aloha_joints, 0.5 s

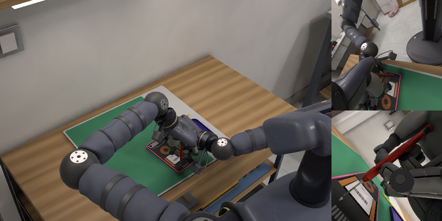R joints 69 24 -96 101 -26 -50 85, 609 68 836, 73 25 -64, 46 51 73, 0, tips 35 65 102, 21 42 64, 5 40 64, -10 38 59, -22 38 55. L joints 92 37 -93 97 117 -70 -63, 473 76 855, 8 8 -99, 46 88 11, 0, tips 18 -37 107, 19 -57 108, 6 -44 67, -10 -42 60, -22 -40 54. Torso joints 566. Base. Camera -283 470 1796, 69 -31 -66, -39 -92 2
[1.601, 0.637, -1.630, 1.692, 2.046, -1.224, -1.101, 0.00, 0.018, -0.037, 0.107, 0.019, -0.057, 0.108, 0.006, -0.044, 0.067, -0.010, -0.042, 0.060, -0.022, -0.040, 0.054, 1.200, 0.423, -1.683, 1.771, -0.450, -0.871, 1.484, 0.00, 0.035, 0.065, 0.102, 0.021, 0.042, 0.064, 0.005, 0.040, 0.064, -0.010, 0.038, 0.059, -0.022, 0.038, 0.055, 0.566, 0.000, 0.000, 0.000]

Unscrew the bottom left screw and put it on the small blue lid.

[1.598, 0.642, -1.634, 1.698, 2.036, -1.207, -1.076, 0.00, 0.018, -0.040, 0.105, 0.019, -0.055, 0.107, 0.006, -0.044, 0.068, -0.010, -0.041, 0.060, -0.021, -0.040, 0.054, 1.200, 0.423, -1.683, 1.771, -0.450, -0.871, 1.484, 0.00, 0.034, 0.065, 0.102, 0.021, 0.042, 0.065, 0.005, 0.040, 0.064, -0.010, 0.038, 0.059, -0.022, 0.037, 0.055, 0.566, 0.000, 0.000, 0.000]
